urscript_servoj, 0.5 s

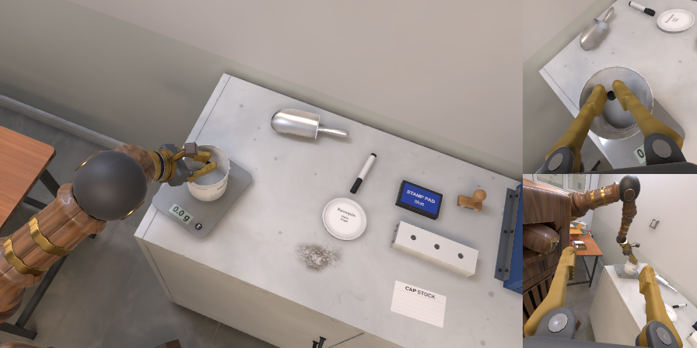R joints 144 20 9 102 -124 88 -135, 407 -95 372, -32 95 -7, 95 32 2, 100. L joints 125 3 -36 118 143 -55 37, 510 451 130, 79 10 -61, 12 -99 0, 11. Torso joints 481. Camera 363 -16 1064, 24 38 -89, 91 -40 8
servoj([2.5159, 0.3513, 0.1516, 1.7797, -2.1681, 1.5440, -2.3643]) # right
rq_move(0) # right
servoj([2.1895, 0.0558, -0.6296, 2.0599, 2.5010, -0.9632, 0.6379]) # left
rq_move(226) # left
set_torso([0.481])

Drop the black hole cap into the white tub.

servoj([2.1934, 0.0531, -0.6293, 2.0624, 2.5009, -0.9599, 0.6398]) # left
rq_move(159) # left
